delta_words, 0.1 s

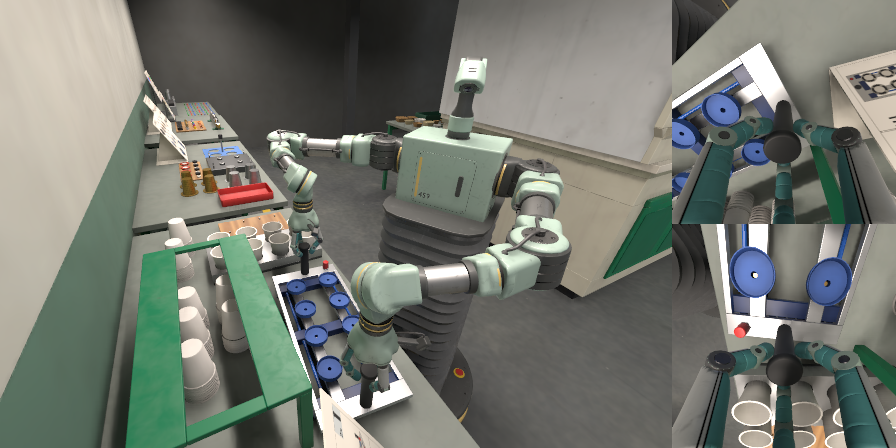R -90 573 838, 0 100 0, -100 0 5, 28, tips 0 -22 147, 20 11 147, -19 11 147. L 80 576 393, 0 100 1, 38 0 -92, 28, tips 0 21 147, 20 -11 147, -20 -11 147. Base. Camera 708, 1 49 87, 100 -2 0

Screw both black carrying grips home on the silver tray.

R down 1 ccw 20 close 17t500506500i495497500m501500500 L down 1 ccw 17 close 8t500495500i494503500m504503500 B500500500
